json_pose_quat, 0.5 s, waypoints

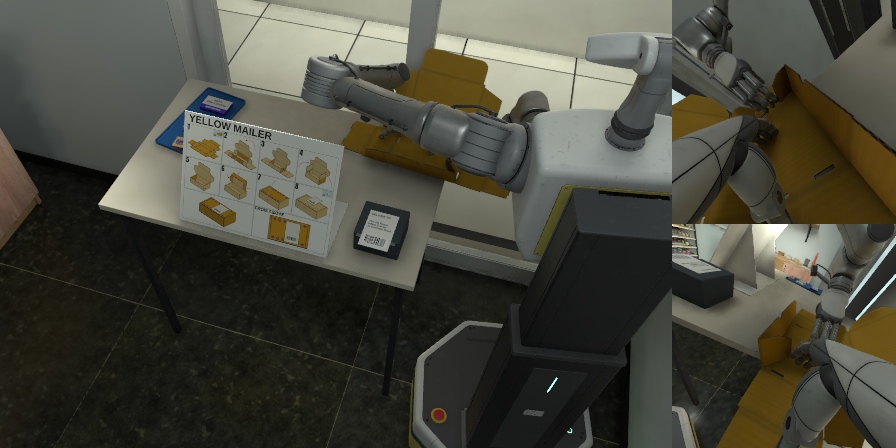R 427 165 820, -22 0 -97, 26 96 -6, 104, tips 7 -26 126, 24 133 122, 7 129 125, -12 130 121. L 521 371 795, 10 -1 -99, 22 97 1, 104, tips 7 25 126, 24 -131 122, 7 -130 122, -11 -130 121. Base. Camera -787 406 2090, 61 8 -79, 12 -99 -1
{"right": {"position": [0.427, 0.165, 0.820], "rotation": [0.112, -0.136, -0.984, 0.015], "gripper": 0.104, "thumb": [0.007, -0.026, 0.126], "index": [0.024, 0.133, 0.122], "middle": [0.007, 0.129, 0.125], "ring": [-0.012, 0.130, 0.121]}, "left": {"position": [0.521, 0.371, 0.795], "rotation": [0.051, 0.113, 0.992, 0.000], "gripper": 0.104, "thumb": [0.007, 0.025, 0.126], "index": [0.024, -0.131, 0.122], "middle": [0.007, -0.130, 0.122], "ring": [-0.011, -0.130, 0.121]}, "base": [0.000, 0.000, 0.000]}

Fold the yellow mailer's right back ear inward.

{"right": {"position": [0.448, 0.146, 0.839], "rotation": [0.026, -0.194, -0.977, 0.081], "thumb": [0.006, -0.028, 0.125], "index": [0.025, 0.129, 0.124], "middle": [0.007, 0.130, 0.124]}, "left": {"position": [0.520, 0.372, 0.779], "rotation": [0.047, 0.113, 0.992, 0.012], "thumb": [0.006, 0.015, 0.130], "index": [0.024, -0.123, 0.126], "middle": [0.007, -0.129, 0.124], "ring": [-0.011, -0.129, 0.121]}}
